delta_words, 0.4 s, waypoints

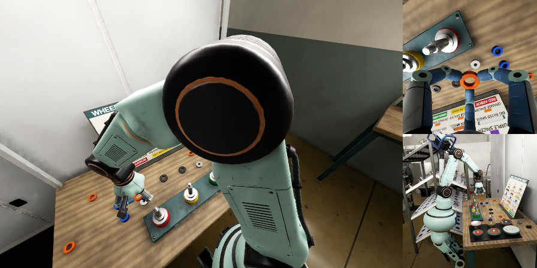R -240 533 207, -2 100 0, -94 -2 33, 31, tips 0 -24 132, 20 11 132, -20 11 132. Base. Head -36 44. Camera 1536, 0 69 72, 100 0 0

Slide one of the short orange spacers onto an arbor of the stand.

R right 64 up 26 near 39 tipright 1 close 15t500503499i495498497m505498498 B500500500
